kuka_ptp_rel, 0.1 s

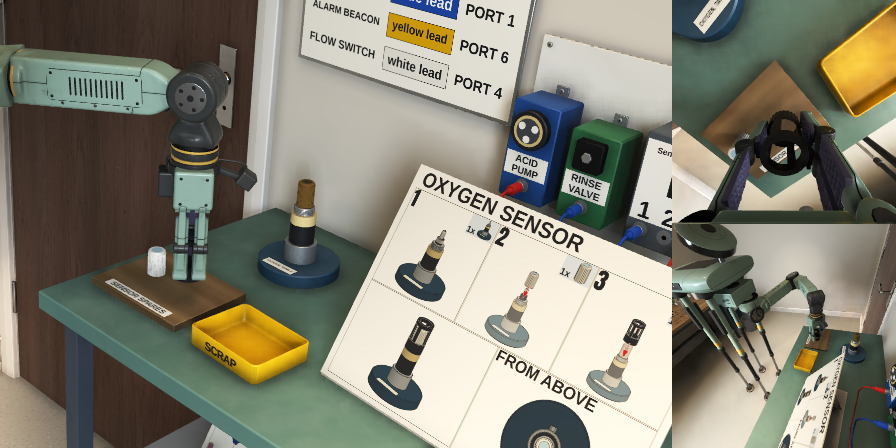R joints -67 101 79 123 75 93 -16, 620 27 73, 0 0 -100, -66 -75 0, 40. Torso joints 618. Base. Camera -187 -857 688, 72 56 -41, 65 -75 11

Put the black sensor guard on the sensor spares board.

PTP_REL {A1 0.01, A2 -0.55, A3 1.16, A4 0.33, A5 1.08, A6 -0.70, A7 -0.11}
GRIP(30.9)
